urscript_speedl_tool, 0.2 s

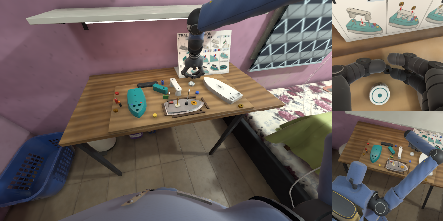R 189 434 716, 15 94 31, 99 -14 -5, 5, tips 0 -15 159, 15 9 159, -15 15 160. Base. Head 3 48. Camera 478, 0 75 67, 100 0 0

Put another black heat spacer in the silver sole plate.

speedl(in_tool([-0.032, -0.025, -0.127, -0.05, -0.03, 0.17]), a=5)
rq_move(253)
set_thumb([0.000, 0.000, 0.000])
set_index([0.000, 0.000, 0.000])
set_middle([0.000, 0.000, 0.000])
set_base([0.000, 0.000, 0.00])
set_head([0.00, 0.00])
